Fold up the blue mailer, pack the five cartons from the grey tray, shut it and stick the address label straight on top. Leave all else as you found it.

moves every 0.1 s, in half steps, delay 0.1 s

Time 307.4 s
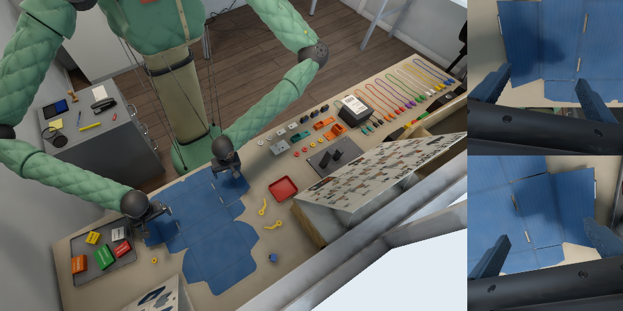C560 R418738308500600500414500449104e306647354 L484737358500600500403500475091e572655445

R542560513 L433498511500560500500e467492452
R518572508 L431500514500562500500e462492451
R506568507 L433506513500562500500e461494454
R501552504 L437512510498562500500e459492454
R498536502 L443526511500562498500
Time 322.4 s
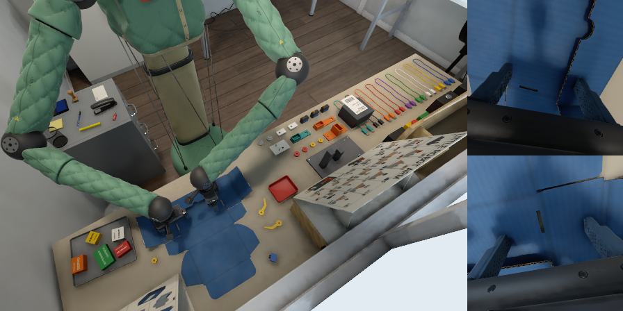C560 R429760309500600500414500450104e320661355 L467754332505600492452510587087e547645415

hold
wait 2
L504514499
L498486511490498494500
L490456527488498494500
L476440548488500494500e528472504
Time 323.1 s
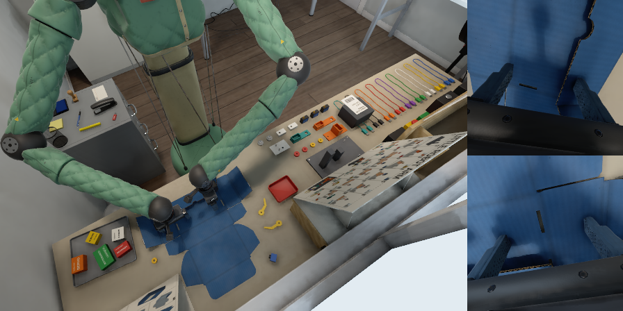C560 R429760309500600500414500449104e320661355 L467752333506599490451512587086e548645415

L468436565491500496500e525472502
L472426556e520468499
L482420537e518466496
L492442518
hold
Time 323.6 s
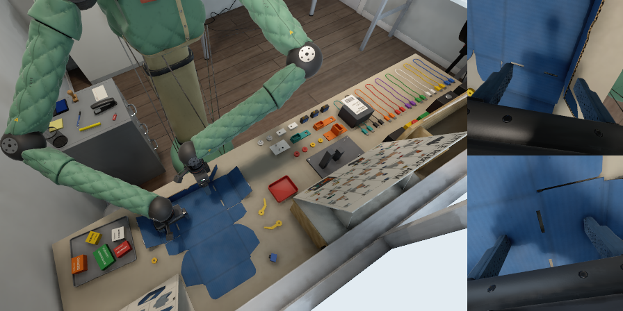C560 R429760309500600500414500449104e319661355 L461734345508598485452517586086e555636416

hold
hold
hold
L501498522499474515460
L503496540498446527460
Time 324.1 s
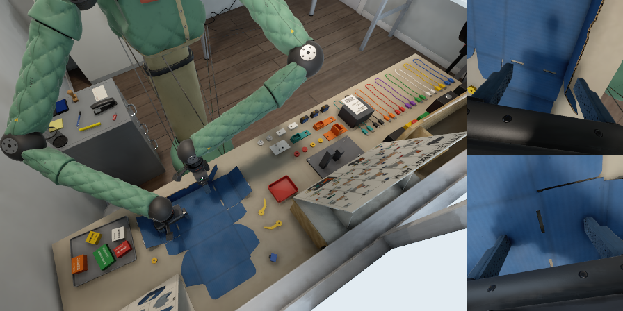C560 R429760309500600500414500449104e319661355 L460733345508599485451517585086e556635416

L508498552497432533460e551560579
L507496548498432535460e545558580
L504500546498432535460e539562583
L502502545497432531500e532566585
L498506546499432531500e524570587
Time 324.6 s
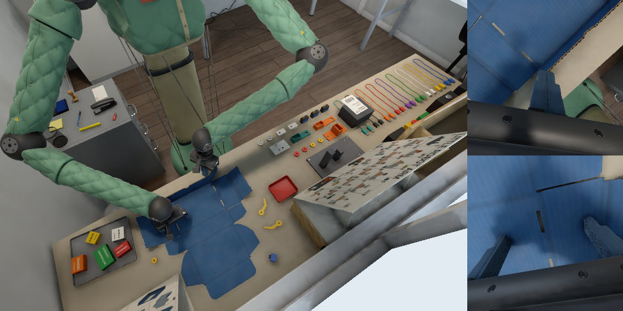C560 R429760309500600500414500449104e319661355 L462733357488598482409496541000e568648435

L498508546499432531500e516570587
L496512544498430529500e507572587
L496514544500430527500
L494518538501436524500
L493526534501442522500
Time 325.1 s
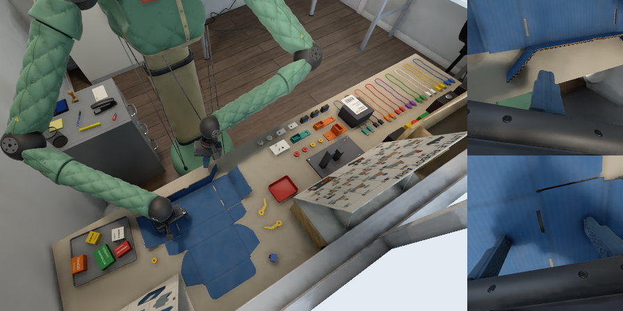C560 R429760309500600500414500449104e319661355 L461736368478593470406472482000e572667458

L494548520500456516500
L493568506500470510500e469548536
L494582491499484504500e466536512
L495582485e469528499
L496554491
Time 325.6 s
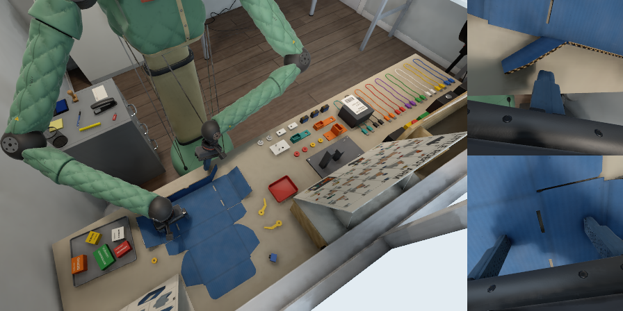C560 R429760309500600500414500449104e319661355 L459749370478591464419463455000e565681471

L500518498
hold
hold
L525496513
L552496519
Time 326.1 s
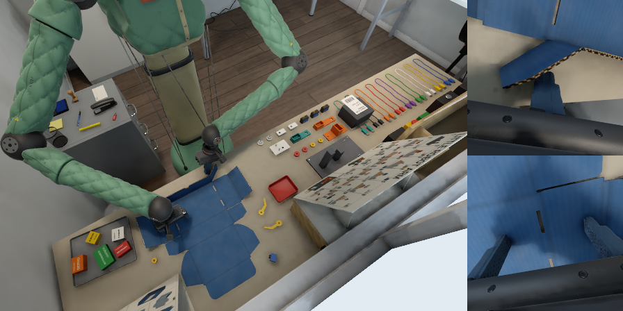C560 R429760309500600500414500449104e319661355 L459756369478591464419463455000e563684471

L568498511500498500500
L566498493e533472509
L561498472
L547496454502502502500
L531496448510504506500
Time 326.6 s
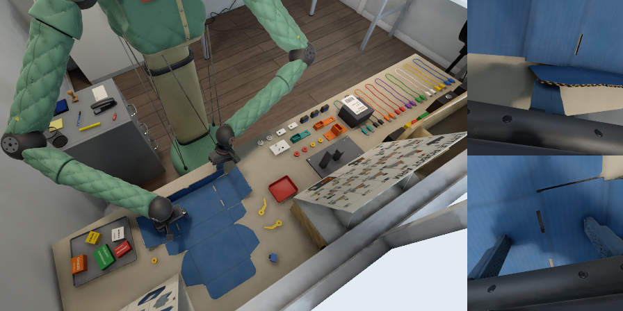C560 R429760309500600500414500449104e319661355 L474756368478591464419463454000e571678476

L517494441514506509500
L498492439521510512500
L483492442523512513500e472476412
L466492450526512515500
L455496457526512515500
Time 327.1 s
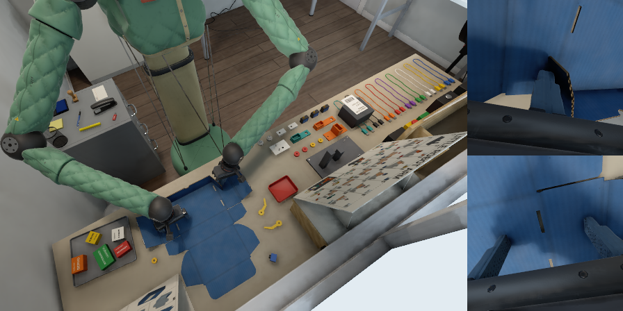C560 R429760309500600500414500449104e319661355 L475755352467593482419462455000e568672461

L442496472523512513500
L434498488521510512500
L432502507512506508500
L438504518e469512480
L463502519
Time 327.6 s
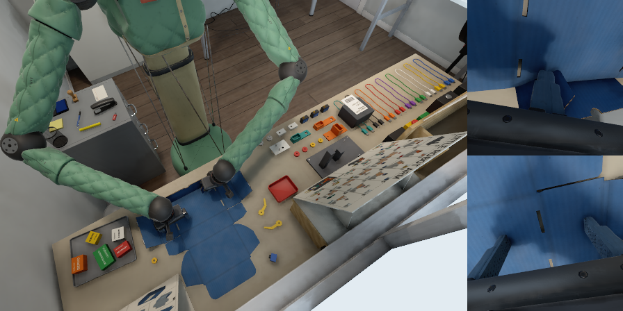C560 R429760309500600500414500449104e319661355 L460756347458591500419462455000e556673446

L486498509
hold
hold
hold
L504498499
L527492486
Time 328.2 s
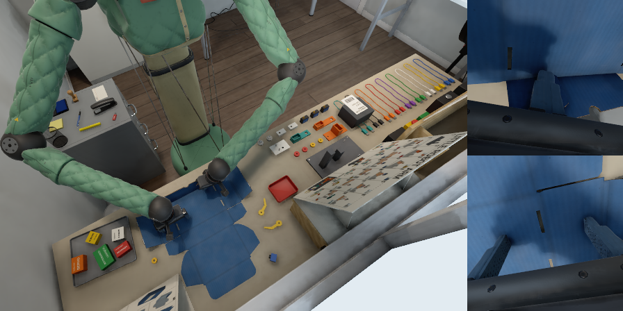C560 R429760309500600500414500449104e319661355 L457756349458591500419462455000e555674446

L555484473
L576478474495496497500
L581476486490494492500
L582472492486492485500
L574470493487492478500e538464506
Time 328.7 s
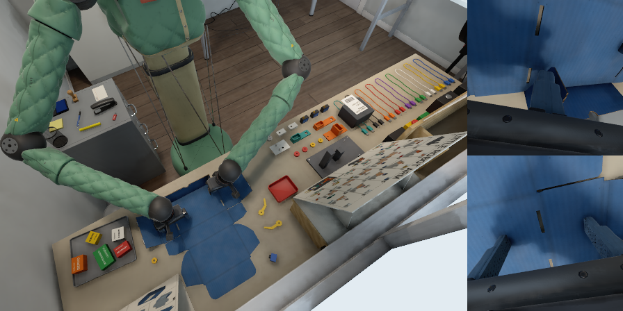C560 R429760309500600500414500449104e319661355 L470753344460592496419463454000e561671448

L558474483495494468500
L545478471502496463500
L521486477504498472500
L510494491
hold
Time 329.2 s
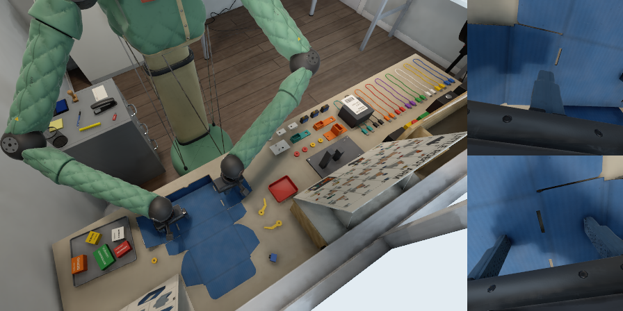C560 R429760309500600500414500449104e319661355 L484747339484598491414482452000e565661443

hold
L516498480503500495540
L529500456506500490540
L534500443507500486540
L535504447507500486540e462480443
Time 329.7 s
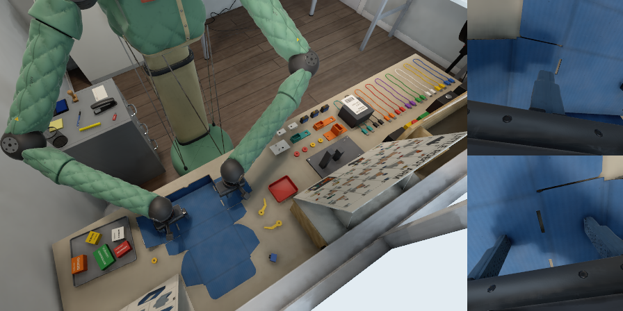C560 R429760309500600500414500449104e319661355 L487747334488599494414487451000e562660439

L534508451507500486540
L528518461506500490540
L517532478503500493529
L510536491
L502524502
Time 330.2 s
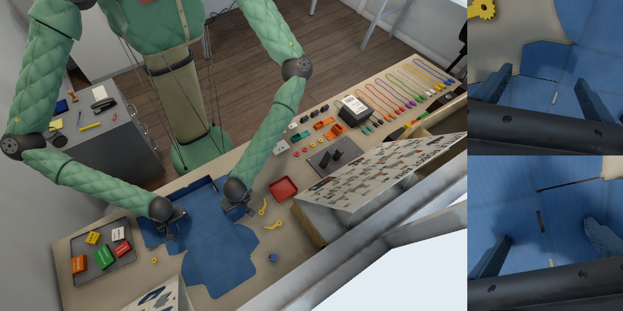C560 R429760309500600500414500449104e319661355 L495752323498600499413498451089e554657429

L500506502500500500500
L500498502
hold
L500500502
L498510502
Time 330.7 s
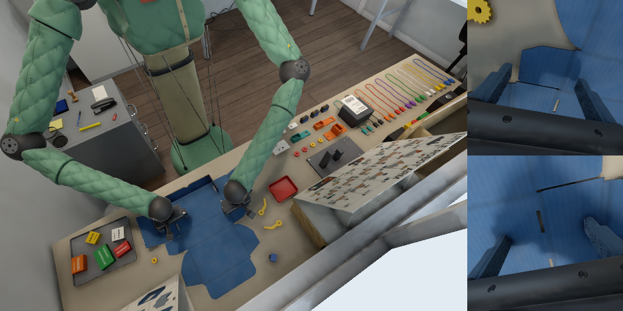C560 R429760309500600500414500449104e319661355 L495755323498600499413498451089e553659429

L498522502
L498524502
L502518502
L502514502
L500512502e485502489
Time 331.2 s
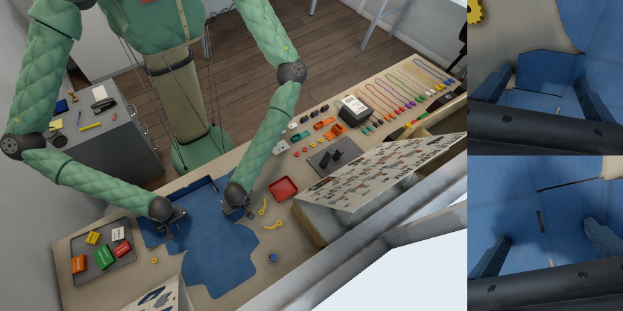C560 R429760309500600500414500449104e319661355 L495760323498600499413498451088e551661429

L500514502
hold
hold
L500516502502500498481
L500518502
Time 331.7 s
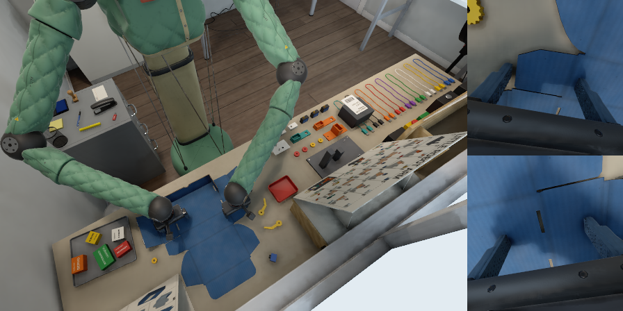C560 R429760309500600500414500449104e319661355 L495760323497600499413497451088e551661428

L500522502
L503528503
hold
hold
hold
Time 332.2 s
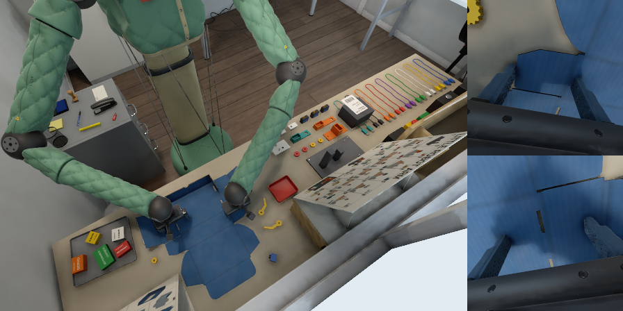C560 R429760309500600500414500449104e320661355 L494760322497600499413497451078e550661428

L501524504506500488500
L501518504510500481500
L500516502513500475500
L500514502514500472500
L498514502514502472500
L498512500516502472500
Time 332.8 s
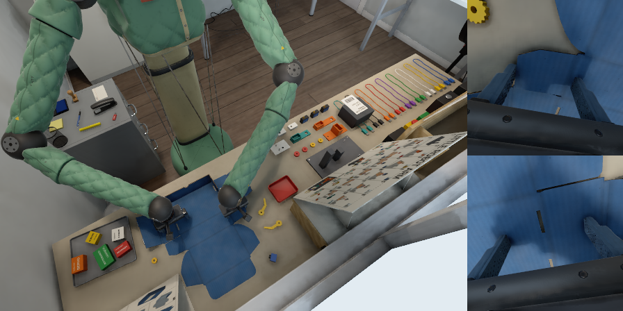C560 R429760309500600500414500449104e320661355 L494759322509599505413510451078e546658423

L496512501517502467500
L496510501519502465500
L494510499519502465500e412490448
L494508499517502467500
L496502499513502475500
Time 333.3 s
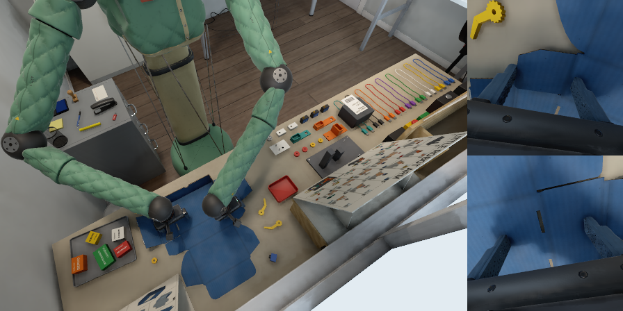C560 R429760309500600500414500449104e320661355 L494756322533592519419538455076e532654412

L496496501507502484504
L498498502503502493500
hold
hold
hold
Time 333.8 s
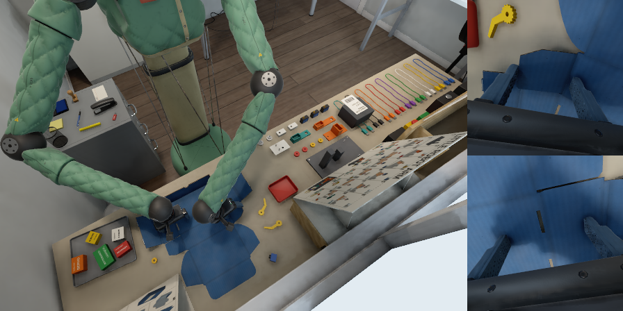C560 R429760309500600500414500449104e320661355 L493754321545586525425552458073e525653407

hold
L503504505493502514514
L508504508485500526500
L510506508481500533500
L506508507481500535500e558512540
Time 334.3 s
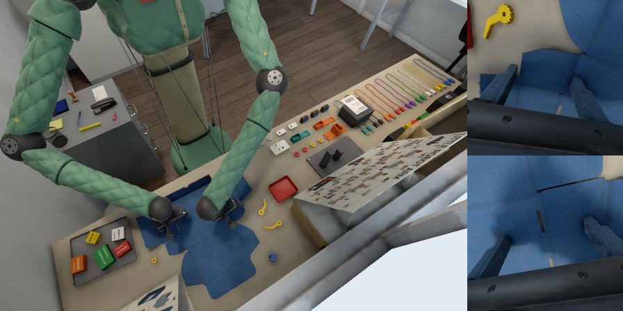C560 R429760309500600500414500449104e319661355 L494754322540589523422546457075e532653411

L508512506481500535500
L505512503479500535500
L498516502481500533500
L496518501482500531500
L491514496487500523500
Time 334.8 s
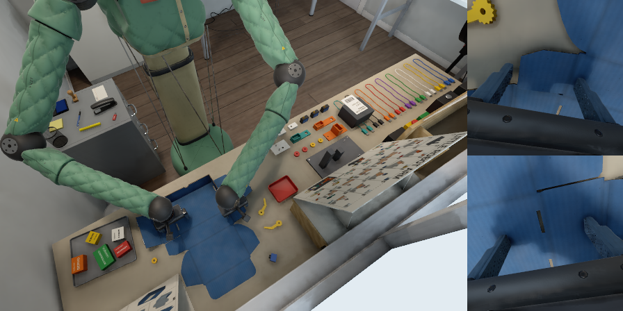C560 R429760309500600500414500449104e319661355 L495757323509600505413510452086e548658424

L486506493
L484490493504500491500
L489476496515500474500e452474443
L482462492513500475500e452468441
L475456487
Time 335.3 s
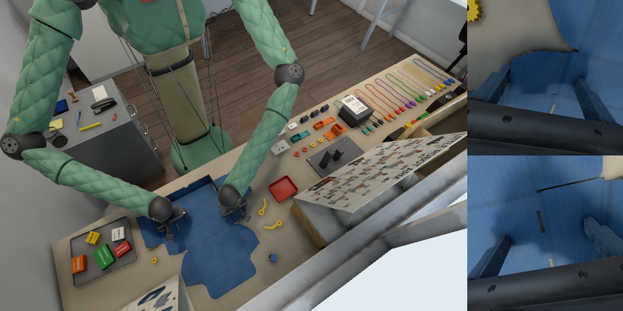C560 R429760309500600500414500449104e319661355 L493757321507600504413508451087e546658423

L467452483494500510500
L465454483484502528500
L465458481480500537500
L465464481478500540500
L463470482478500540500e516526533
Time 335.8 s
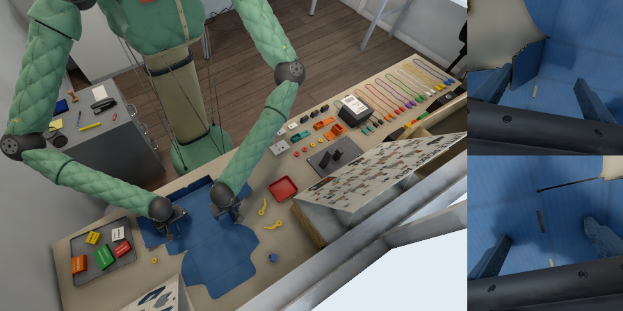C560 R429760309500600500414500449104e319661355 L484746317497600498413496451087e548656423

L463476482478500540500e511530532
L456490477481500535500e488536521
L451504474484500528500e470540511
L449522475486500522500e457538500
L458536479489500517500e454536496
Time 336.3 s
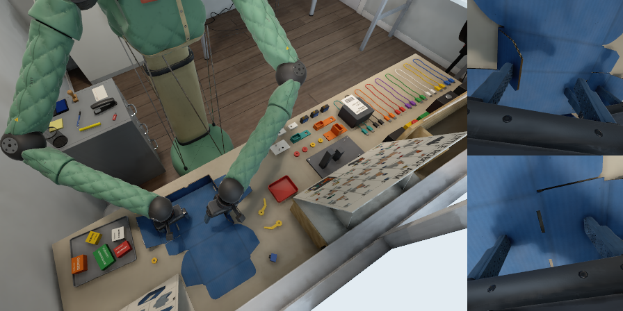C560 R429760309500600500414500449104e319661355 L473743311466592482419461455087e550664430

L470540486493500514500e456532498
L484536493494500510500
L494524499
L498508500498500502500
hold
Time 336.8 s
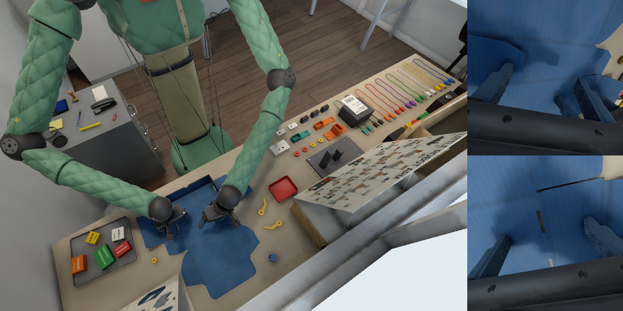C560 R429760309500600500414500449104e319661355 L467751307457587476424451458086e542671431

hold
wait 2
L501496504
L514472509503500493500
L531446520507500486500
L551440527508500482500
